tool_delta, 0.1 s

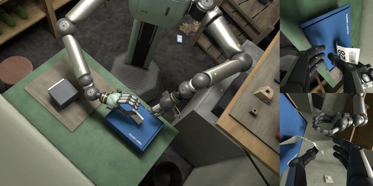R 150 1011 361, 94 -10 -33, 5 -90 42, 37, tips 0 -29 145, 23 26 147, 0 26 146, -23 26 146. L 258 1053 365, -48 85 -21, -78 -52 -34, 6, tips 0 12 145, 23 -12 147, 0 -12 147, -23 -12 147. Base. Camera 1197, 16 90 40, 99 -17 0

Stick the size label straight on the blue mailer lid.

R490489494498494517497t500503500i500500500m500500500r500500500 L498505503500498502501t500501501i500500501m500500500r500500500 B500500500
